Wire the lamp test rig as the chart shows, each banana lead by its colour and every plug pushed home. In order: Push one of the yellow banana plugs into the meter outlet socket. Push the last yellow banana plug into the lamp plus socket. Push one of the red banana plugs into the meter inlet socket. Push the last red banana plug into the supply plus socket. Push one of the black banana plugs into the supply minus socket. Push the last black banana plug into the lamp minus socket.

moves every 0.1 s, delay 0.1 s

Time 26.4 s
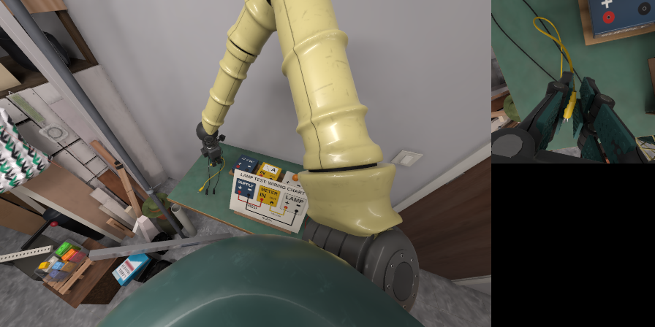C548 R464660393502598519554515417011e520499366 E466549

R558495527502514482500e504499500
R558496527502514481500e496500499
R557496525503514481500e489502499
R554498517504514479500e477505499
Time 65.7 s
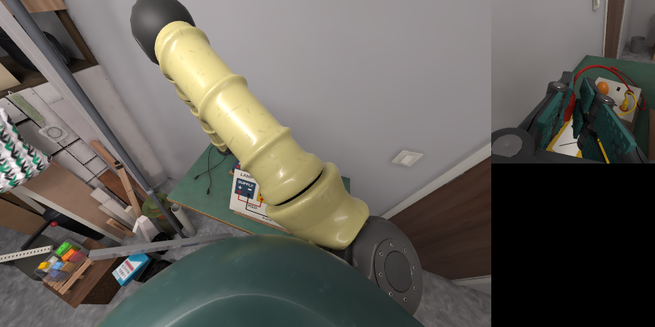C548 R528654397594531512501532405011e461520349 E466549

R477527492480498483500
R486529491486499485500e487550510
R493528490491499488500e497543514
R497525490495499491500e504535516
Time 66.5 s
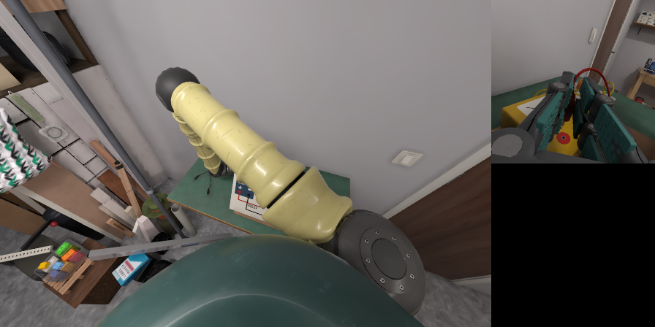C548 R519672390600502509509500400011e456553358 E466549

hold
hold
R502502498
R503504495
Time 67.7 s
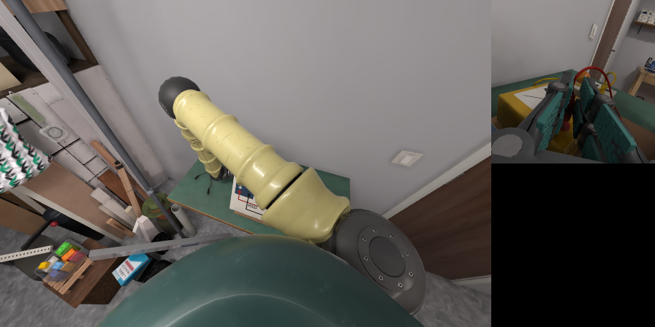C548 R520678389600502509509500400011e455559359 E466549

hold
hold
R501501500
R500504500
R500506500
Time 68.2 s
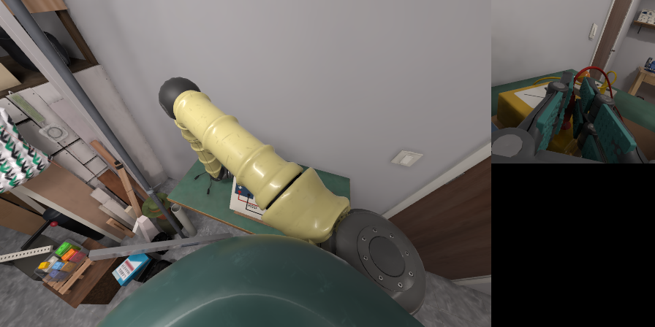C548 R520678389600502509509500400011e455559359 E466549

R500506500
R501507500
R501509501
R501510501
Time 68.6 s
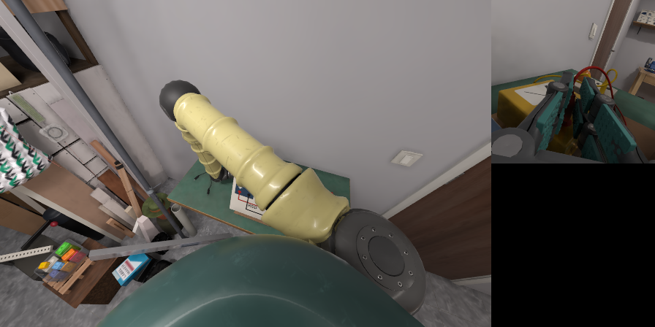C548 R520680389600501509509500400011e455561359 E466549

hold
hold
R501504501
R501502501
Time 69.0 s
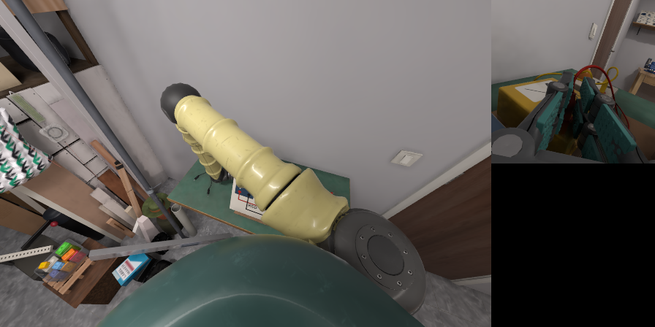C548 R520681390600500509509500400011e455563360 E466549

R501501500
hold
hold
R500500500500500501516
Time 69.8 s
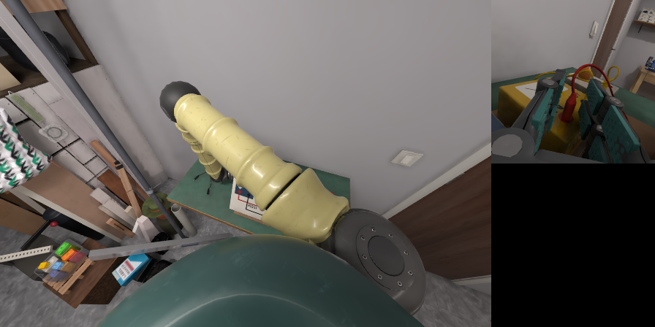C548 R519681389600502509509500400027e454561359 E466549

Re502500502
hold
hold
hold
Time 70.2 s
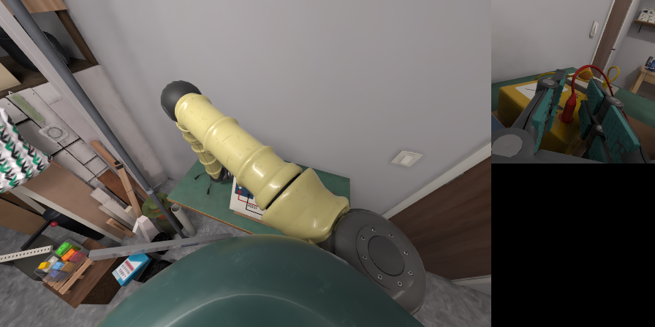C548 R520681389600502509509500400027e455561359 E466549

hold
R495499499
R490498499500500500503
R484495500
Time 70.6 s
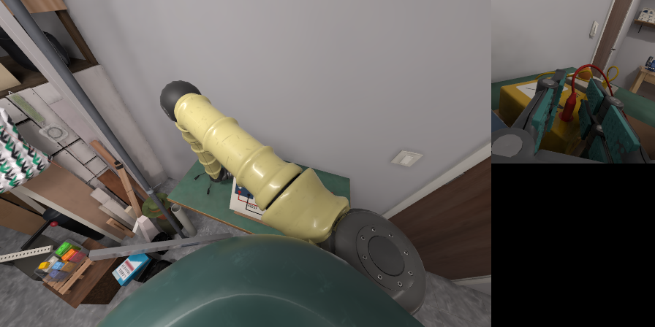C548 R518681389600502509509500400027e455561359 E466549

R481490501501500502503
R482481505502500505500
R487472510504500508500e507461497
R501464515507501511500e515448498
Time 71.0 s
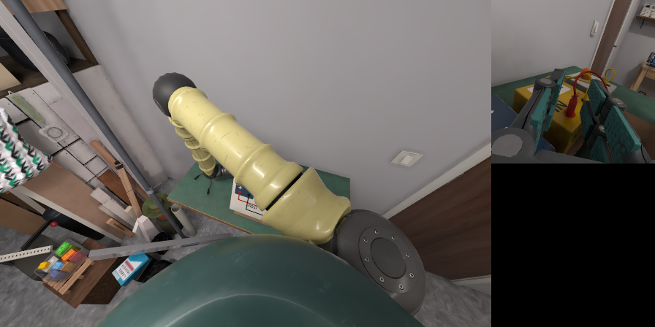C548 R511675391599507509509502400031e453555356 E466549

R515459518511501515503e522437497
R530458517516501518500e527433495
R540460515521502520500e529434491
R549465512525504521500e531438489
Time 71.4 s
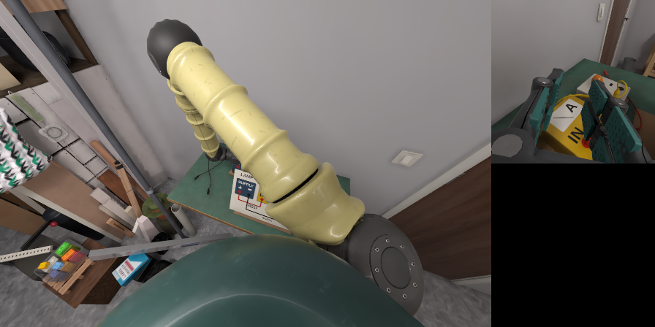C548 R519658398595528512505524403034e462530355 E466549

R554469509526506522505
R556475504526508524500
R555481499525509525500e529457487
R553489491522512525500
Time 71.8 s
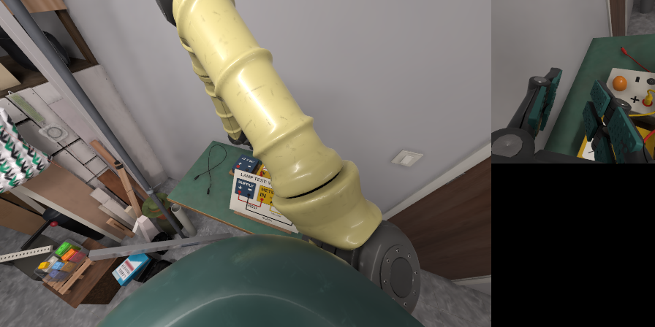C548 R542646401583553519482557420039e475505349 E466549

R549496486519513525500
R534501487513510518500
R518501490506507511500e506495499
R510501493503505507500e507496501
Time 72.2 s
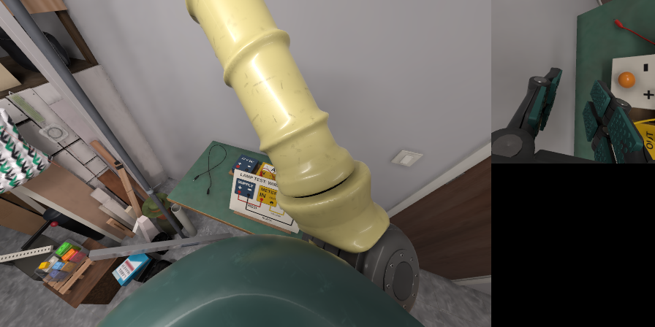C548 R560645396566572522451564441039e482495346 E466549

R510502494503504506500e503500501
R511503493503504506500e498503501
R510503493503504506500e492506500
R510502494503504506500
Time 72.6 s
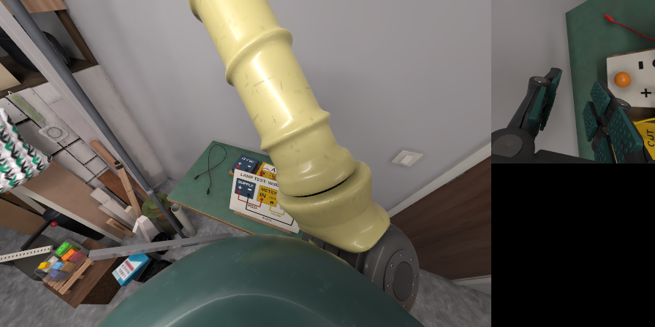C548 R565646394560577521440561447039e483495347 E466549

R512503493503504506500e455534496
R514503490503506508503e434557494
R523505484506511515500e465548509
R536508477508517522500e510527530
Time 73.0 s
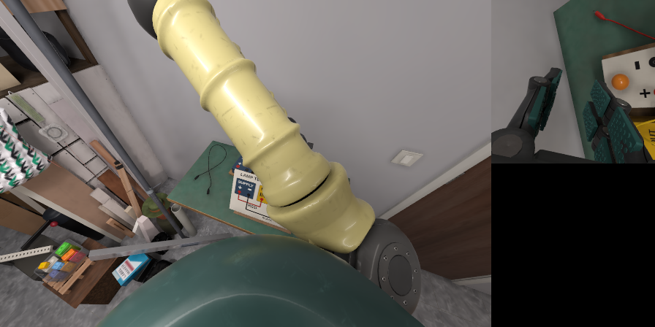C548 R571647390552583519429555456039e467509345 E466549

R548512474508520526500e540520546
R552514472507522527504e553525554
R548516471505524526500e559535557
R543519472503525524500e560548555
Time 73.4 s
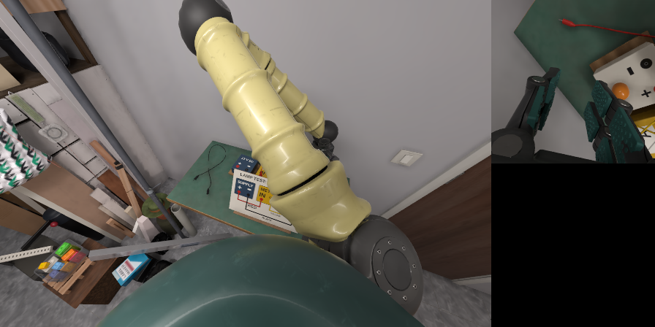C548 R590652378523596518404526488043e478520363 E466549

R541526473500527522500e556565551
R541534473499529520500e555576545
R535543477498528516500e556561535
R527549481497525512500
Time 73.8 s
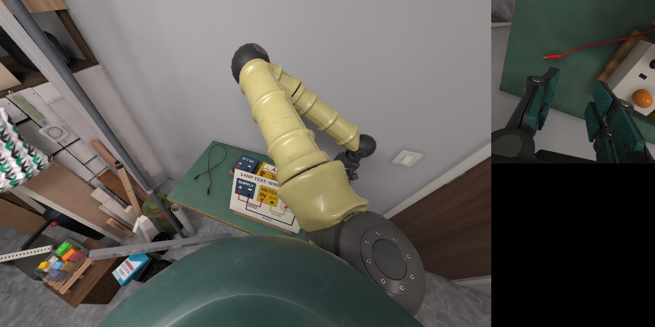C549 R609664366499599513405495530043e503546385 E466549

R518546485496521509500e561512515
R512539489496516507500
R506528494498510505500
R502520497498506503500
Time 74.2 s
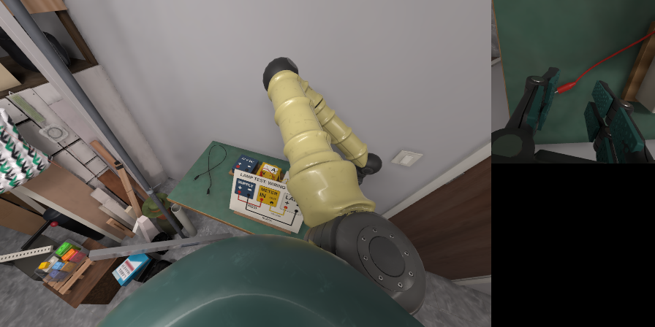C548 R616685361489599510420485557043e531558393 E466549

R499510500
hold
hold
hold
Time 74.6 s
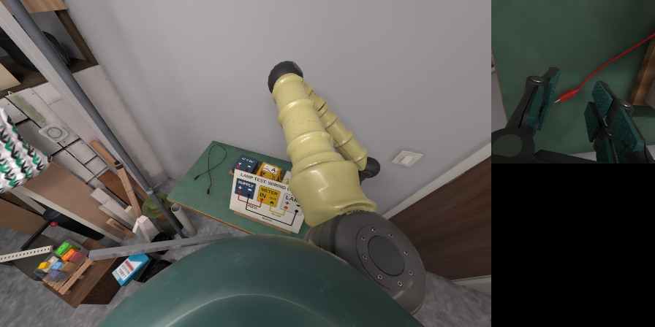C548 R616688361488599509421485559043e533560393 E466549

hold
hold
R499500500500503500500
R499501500501508500496
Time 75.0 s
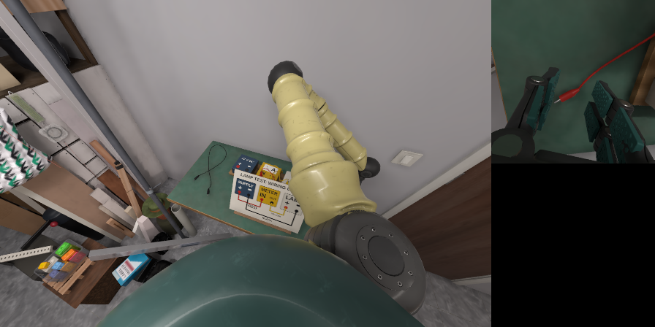C549 R616688361488599509421485560043e533560393 E466549

R499503502501514500500
R499504504501519500492
R498505505501524500500e503493499
R497506505501527500496e506492498
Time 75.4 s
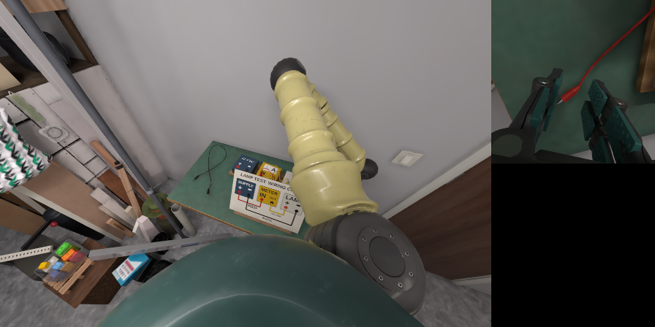C548 R616690362491599513437484576034e535557393 E466549

R497507506502528501500e507489499
R498508506502527502497e511491499
R498511506502522502500
R498515505502516501497
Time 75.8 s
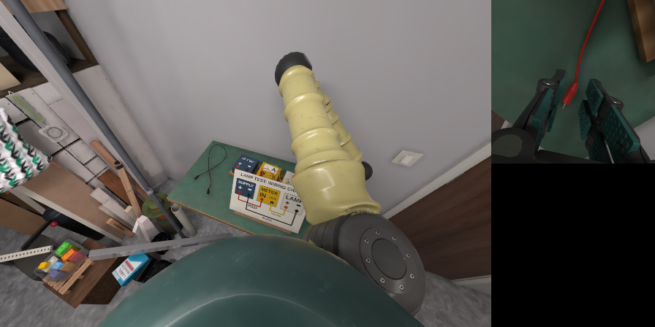C548 R615693365495598518473481595027e538553392 E466549

R498516505501510500500
R499515504500506500500
R498512503
R500508501501500500476
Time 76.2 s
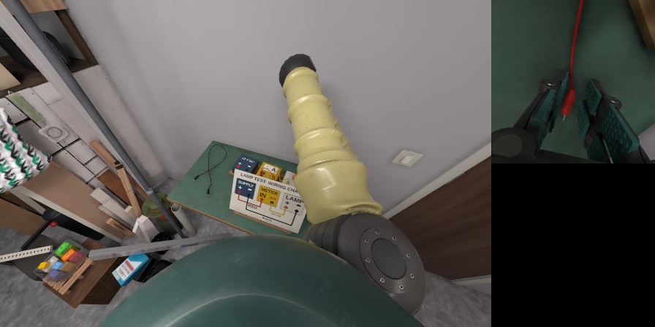C548 R615701367497598519487480597024e542555393 E466549

R500504500
R499503500500500500500
hold
hold
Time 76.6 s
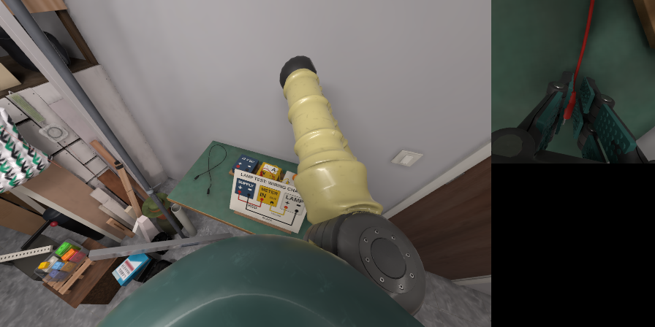C548 R615701367498598520487480597011e543556393 E466549

hold
R499495499e495498500
R499486497500499499500
R497472497499497494500
R494461498498495488500
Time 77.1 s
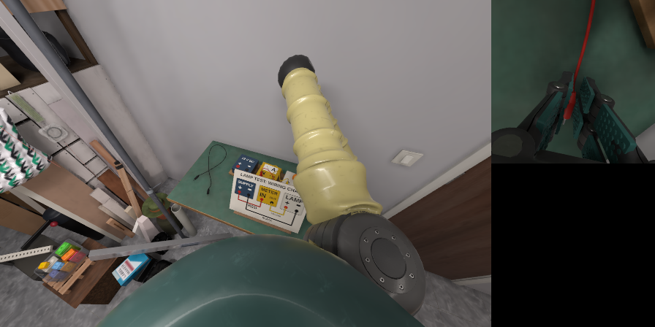C549 R614699366498598520486480597011e540555392 E466549

R489453501496493480500e437464485
R485450504494491474500e431454476
R484451505492490471500e426458470
R485455506491490471500e422471466
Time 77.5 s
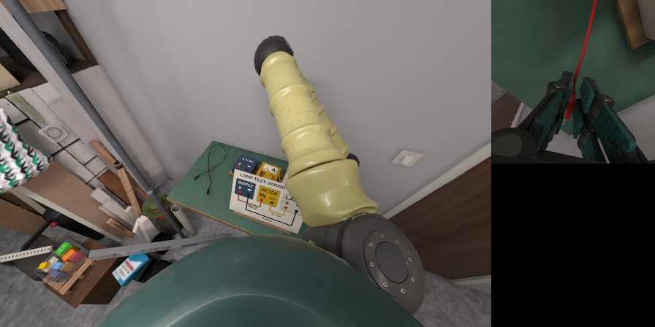C549 R611680367522596516472491596011e517540386 E466549

R485457508490490471500e420483463
R483458509488490471500e420494459
R479456509486489473500e424497456
R474457510483487478500
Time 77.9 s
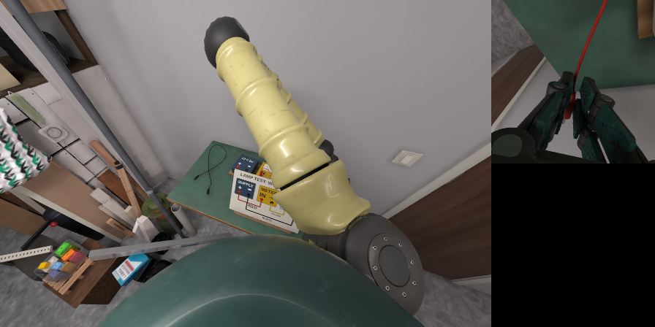C549 R604662371558581509459519589011e484531371 E466549

R469460513480485484500
R465465516477482492500e492449464
R463469518475480498500e513436468
R462473517476479502500
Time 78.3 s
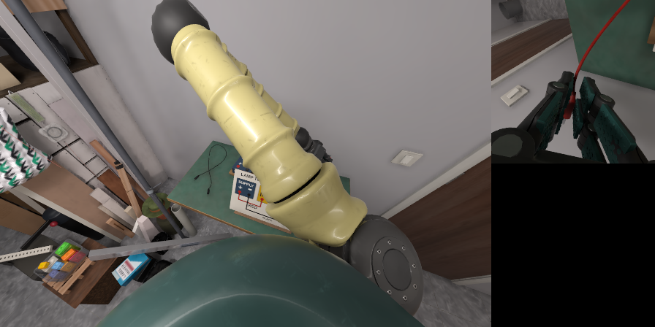C548 R592644377574567504448553567011e468519353 E466549

R461475517477479504500
R460475518477478506500
R459474519476477506500
R458475520476475506500
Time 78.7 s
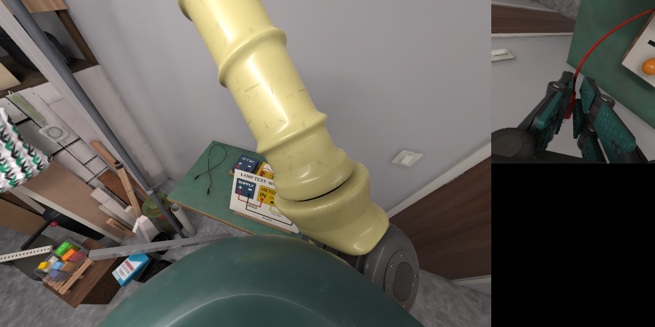C548 R575633384570572502430567526011e484490342 E466549

R455477522477474505500
R451482526480474503500e545478494
R448489531483475500500e525493502
R448499535486476497500e500507510
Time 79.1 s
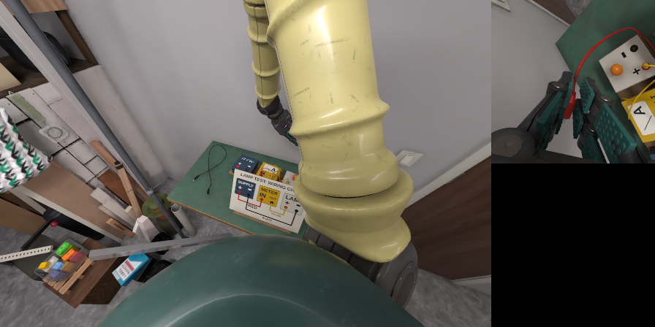C548 R555624394564577502426562476011e507473335 E466549

R447506538489476494500e480518515
R445510539491477492500e470524516
R445511539491478491500e467528516
R448513535490479489500e464531516
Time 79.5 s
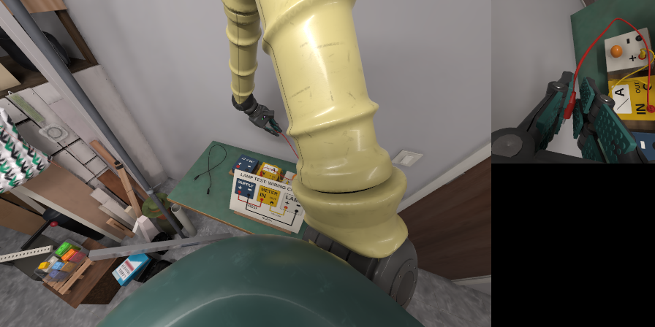C548 R532625410568573511445560441011e501480341 E466549

R450516529489479486500e460535514
R453523518488480483500e454541512
R456529506486481479500
R460535494484483476500
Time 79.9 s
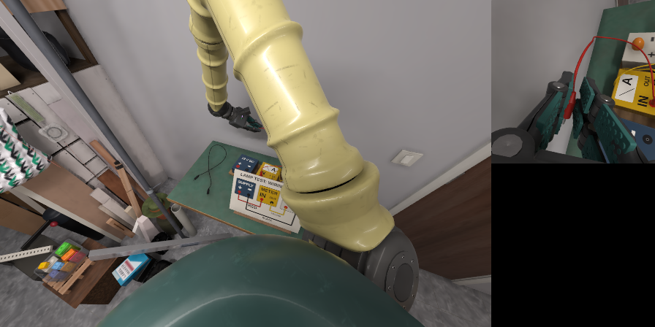C548 R511632422576561521478555419011e485495347 E466549

R464540484483485473500
R468542479482488471500
R471542478482491472500e459569505
R475541480485494475500e479565515
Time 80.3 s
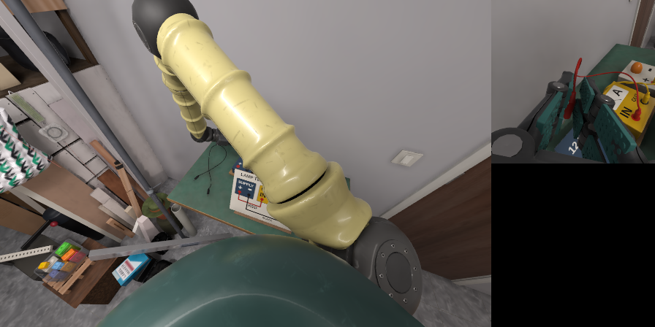C548 R495649417590534527516532407011e461521349 E466549

R481540482488497478500e484564513
R488536485491498482500e488557510
R492529489495499487500e497545511
R496521492497500491500e502531510
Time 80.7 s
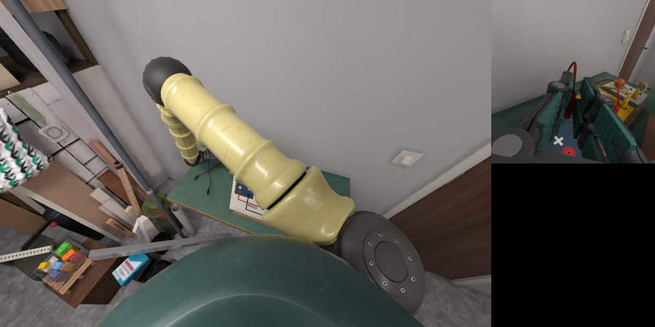C549 R486666409595509528528506404011e452548353 E466549

R499514495498500494500e500522505
R499507498e498512501
R499503498500500499500e499505500
hold
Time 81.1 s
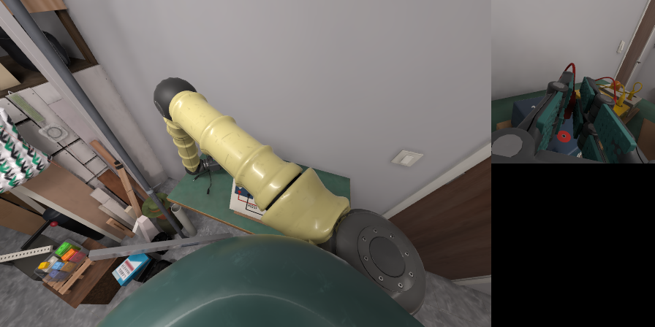C549 R485673407596500528528500404011e452558356 E466549

hold
hold
hold
hold
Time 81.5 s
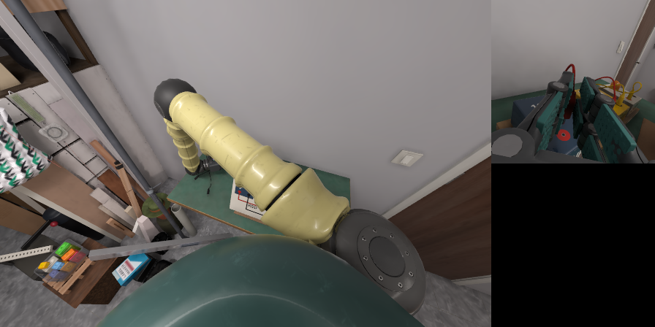C548 R485673407596500528528500404011e452559356 E466549

R500500499
R501502498
R502505496
R501506497
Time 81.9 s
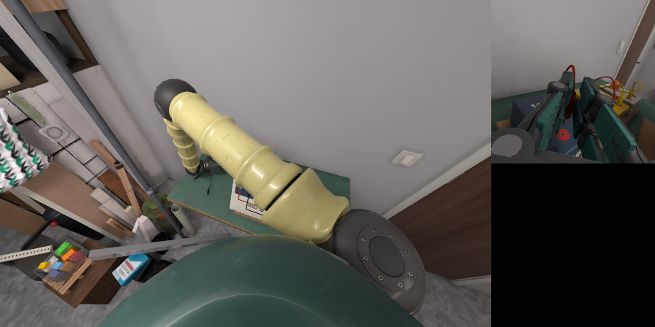C548 R485673407596500528528500404011e452559357 E466549

R500507499
R500507500
R500508500
R500507500
